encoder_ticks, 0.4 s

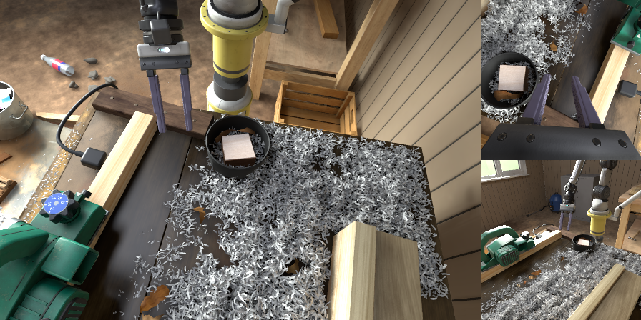R joints 21 -11 51 113 -80 -24 -131, 384 -47 893, 59 20 -78, 28 -96 -4, 37. Camera 680 86 1320, -50 -1 -87, -15 99 8
2292,1919,2628,3337,1135,1773,563,37

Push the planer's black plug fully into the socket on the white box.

2226,1830,2731,3270,1330,1935,590,37
